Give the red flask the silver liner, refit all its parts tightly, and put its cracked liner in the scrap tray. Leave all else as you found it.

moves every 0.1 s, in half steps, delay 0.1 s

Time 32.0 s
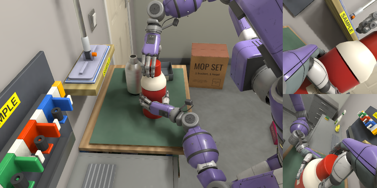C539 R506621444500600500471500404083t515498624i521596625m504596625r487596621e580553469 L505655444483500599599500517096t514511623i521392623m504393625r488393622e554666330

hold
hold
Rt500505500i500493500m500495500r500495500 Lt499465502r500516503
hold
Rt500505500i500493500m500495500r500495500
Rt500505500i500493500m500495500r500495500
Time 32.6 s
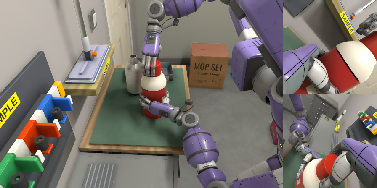C539 R506621444500600500471500404073t515503624i521590625m504591625r487592621e579554469 L505655444483500599599500517096t515511623i521392623m504393625r487393622e554666330

Rt500505500i500493500m500495500r500495500
Rt500505500i500494500m500495500r500495500
Rt500504500i500494500m500495500r500495500
Rt500499500i500495500m500495500r500495500
Ri500499500m500495500r500495500
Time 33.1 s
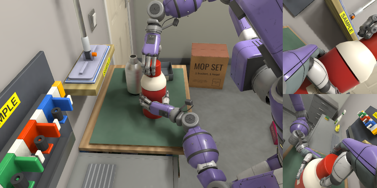C539 R506621444500600500471500404060t515507624i521580625m504584625r487584621e579554469 L505655444483500599599500517096t515511623i521392623m504393625r487393622e554666330

Rm500495500r500495500
Rm500495500r500495500
Rt500516499i499492499m500496499r500495500
Rt502533496i499483498m500492498
Rt503545489i499477495m501488496
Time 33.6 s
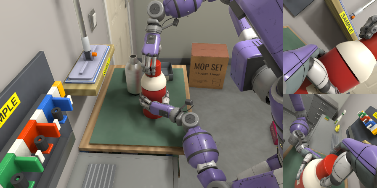C539 R506621444500600500472500404057t515508624i521578625m504580625r488576621e579554469 L505655444483500599599500517096t515511623i521392623m504393625r487393622e554666330

R500500500500478500500t503543490i499477495m501487497
R500500502500440500500t503543488i499474494m501484496r500497500
R499500504500412500500i499473494
R499500504500404500500t502543488m501483496r500494499
R499500502500400500500
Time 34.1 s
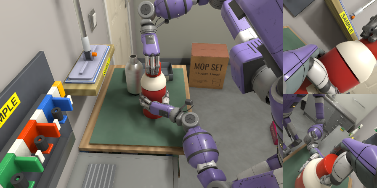C539 R506621445500600500516500401054t517510624i521579625m504580625r487574622e571558470 L505655444483500599599500517096t515511623i521392623m504393625r487393622e554666330

R499500502500400500500
R497500503500398500500
R496500501500400500500t499543488r501495499
R496500501500402500500
R496500501502402500500
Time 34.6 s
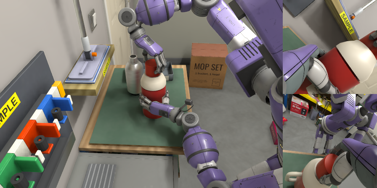C539 R506621446500600499587500451054t518510625i521579625m504580625r487573621e553561461 L505655444483500598598500517096t515511623i521392623m504393625r487393622e554666330

R494500500502400500500
R493500498500398500500
R496500499500400500500t498543488
R496500499500400502500
R495500497500400502500
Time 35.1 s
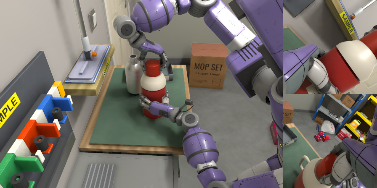C539 R505621446501600500593500537054t517510625i521579625m504580625r487573621e549559455 L505655444483500599599500517096t515511623i521392623m504393625r487393622e554666330

R497500495500402500500
R497500495500400500500
R497500497498398500500t497543488
R499500496498400500500 Lt497464502i500525506m500521502r502515503
R499500494499402502500e550516553
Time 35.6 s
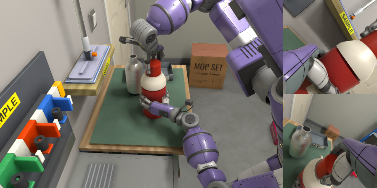C539 R504621446501600500529500596054t515510625i521579625m504580625r487573621e556556459 L505655443483500599599500517096t515511623i521392623m504393625r487393622e554666330

R500500494499400502500
R500500494498400500500
R502500493500400500500
R505500495500400500500
R505500495498398500500
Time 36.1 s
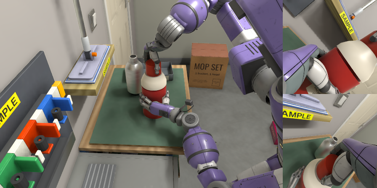C539 R504620445500600500444500583054t514510624i521578625m504580625r487574621e571564474 L506655443483500599599500517096t515512623i521391623m504393626r488394622e554666330

R505500497498400500500
R505500497500400500500
R505500497500402500500t501543488r501495499
R503502497500400498500
R504502499500400498500
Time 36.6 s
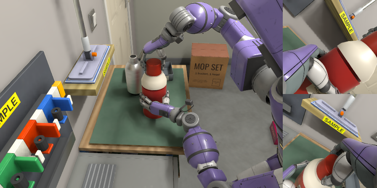C539 R505620444500600500400500508054t513510624i521578625m504580625r487574622e584591489 L506655444483500599599500517096t515512623i522392623m504393626r488394622e554666330

R504498501500422500500
R502494501498458500500
R500492500t503544488
hold
hold
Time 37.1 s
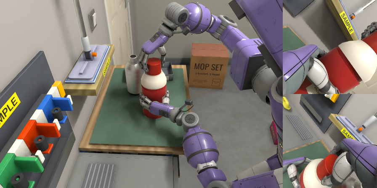C539 R505619444500600500407500464054t513510624i521578625m504580625r487574622e585601490 L505655444483500599599500517096t515512623i521392623m504393626r488394622e554666330

R500498500
hold
Rt504544488
R500496500
R500484500
R500466500
R502446500
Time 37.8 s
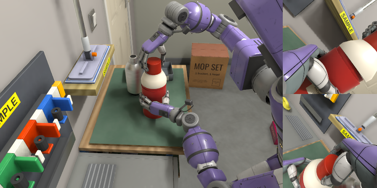C539 R505618444500600500407500464054t514510624i521578625m504580625r487574621e585600490 L505655444483500599599500517096t515512623i521392623m504393626r488394622e554666330

R500434500
R500436498e498452492
R500446498t505544488m500484496
R500468500
hold
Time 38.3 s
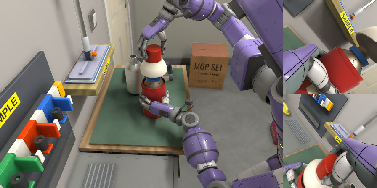C539 R505603444500600500407500464054t514510624i521578625m504580625r487574621e585588488 L505655444483500599599500517096t515512623i521392623m504393626r488394622e554666330

hold
hold
hold
R513500517500510500500
R527500534500520500500
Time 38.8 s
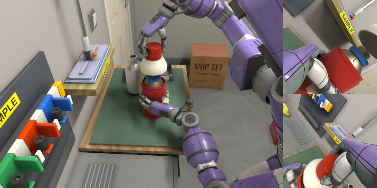C539 R505602445500600500406500465054t516509624i521578625m503580625r487573621e585587488 L505655444483500599599500517096t515512623i521392623m504393626r488394622e554666330

R540500552500528500500
R547498563502534500500
R550498568502538500500 Lt499464502i499526505m501519501r500514503
R550498570500538500500
R550500568500538500500
